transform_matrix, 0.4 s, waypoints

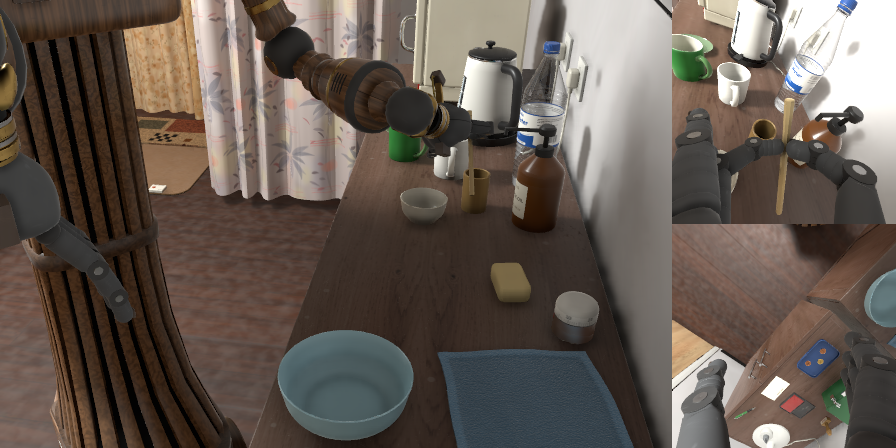R 699 -237 1114, 0 0 -100, 0 100 0, 126, tips 0 -75 145, 23 74 147, 0 74 147, -23 74 147. L 394 593 988, -23 86 -45, 86 40 33, 1, tips 0 11 129, 23 -87 142, 0 -7 131, -23 -84 143. Camera 1202 -276 1446, -72 50 -49, 57 82 0
right matrix: -1.000 0.000 -0.001 0.699 0.000 1.000 0.000 -0.237 0.001 0.000 -1.000 1.114; gripper: 0.126; thumb: 0.000 -0.075 0.145; index: 0.023 0.074 0.147; middle: 0.000 0.074 0.147; ring: -0.023 0.074 0.147
left matrix: -0.464 0.856 -0.230 0.394 0.314 0.401 0.861 0.593 0.829 0.327 -0.454 0.988; gripper: 0.001; thumb: 0.000 0.011 0.129; index: 0.023 -0.087 0.142; middle: 0.000 -0.007 0.131; ring: -0.023 -0.084 0.143

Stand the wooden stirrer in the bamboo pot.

right matrix: -1.000 0.001 0.000 0.699 0.001 1.000 -0.001 -0.237 0.000 -0.001 -1.000 1.114
left matrix: -0.307 0.917 -0.253 0.349 0.118 0.301 0.946 0.647 0.944 0.261 -0.200 1.016; gripper: 0.000; thumb: 0.000 0.007 0.126; index: 0.023 -0.089 0.140; middle: 0.000 0.001 0.126; ring: -0.023 -0.090 0.139
